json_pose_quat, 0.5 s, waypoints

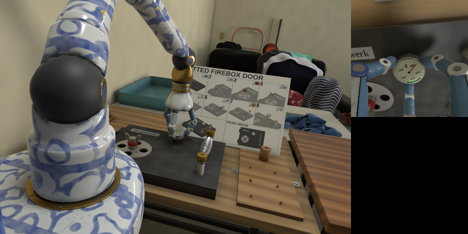R 499 -79 59, 1 0 -100, -56 -83 -1, 49, tips 0 -33 146, 28 15 146, -28 16 146. Camera -272 -256 414, 91 22 -35, 27 -96 9
{"arm": {"position": [0.499, -0.079, 0.059], "rotation": [0.002, -0.956, 0.294, -0.002], "gripper": 0.049, "thumb": [0.000, -0.033, 0.146], "index": [0.028, 0.015, 0.146], "middle": [-0.028, 0.016, 0.146]}}

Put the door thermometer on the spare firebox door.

{"arm": {"position": [0.499, -0.079, 0.058], "rotation": [0.003, -0.665, 0.746, -0.003], "gripper": 0.034, "thumb": [0.000, -0.016, 0.140], "index": [0.008, 0.005, 0.137], "middle": [-0.009, 0.003, 0.137]}}
